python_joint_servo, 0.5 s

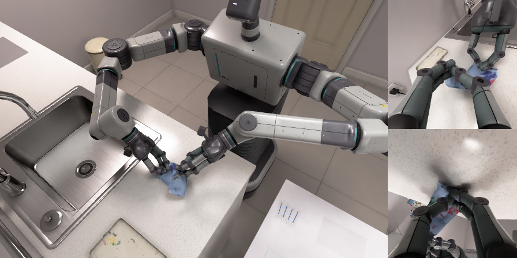R joints 107 37 -93 81 -54 65 3, 633 -11 21, -7 64 -76, -86 -43 -28, 0, tips 0 -5 144, 12 2 146, -12 2 146. L joints 134 56 -107 125 -132 40 -56, 629 71 109, 79 -47 -38, -61 -62 -50, 0, tips 0 2 145, 12 -2 147, -12 -6 147. Torso joints 138. Camera 870 324 760, -47 -38 -80, -59 81 -4
right.servo_j([1.869, 0.645, -1.624, 1.412, -0.950, 1.131, 0.053])
right.gripper.move(0.000)
right.move_thumb(0.000, -0.005, 0.144)
right.move_index(0.012, 0.002, 0.146)
right.move_middle(-0.012, 0.002, 0.146)
left.servo_j([2.335, 0.970, -1.860, 2.185, -2.298, 0.701, -0.976])
left.gripper.move(0.000)
left.move_thumb(0.000, 0.002, 0.145)
left.move_index(0.012, -0.002, 0.147)
left.move_middle(-0.012, -0.006, 0.147)
torso.move(0.138)

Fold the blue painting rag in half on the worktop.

right.servo_j([1.866, 0.645, -1.625, 1.410, -0.950, 1.130, 0.051])
right.move_thumb(0.000, 0.003, 0.140)
right.move_index(0.012, -0.004, 0.143)
right.move_middle(-0.012, -0.006, 0.143)
left.servo_j([2.469, 0.697, -1.941, 2.070, -2.085, 0.868, -1.314])
left.move_thumb(0.000, -0.008, 0.139)
left.move_index(0.012, 0.007, 0.142)
left.move_middle(-0.012, 0.004, 0.143)
